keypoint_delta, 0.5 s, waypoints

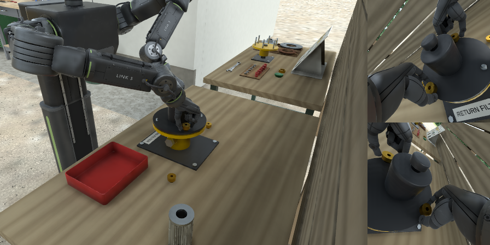R 25 438 712, -1 100 -2, 85 2 52, 15, tips 14 21 104, 13 61 105, 5 36 54, -8 33 49, -18 34 43. L -18 436 871, -1 100 1, -96 -1 27, 15, tips 12 -21 104, 12 -60 105, 5 -37 54, -8 -33 49, -18 -34 44. Base. Camera 572, 2 51 86, 100 -4 0

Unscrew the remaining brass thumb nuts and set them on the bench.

R498498500497502540508500468t499497500i500500500m500501507r500500505l501499504 L500500501523501529476501471t500503500i500500500m500500507r500500504l501501503 B500500500
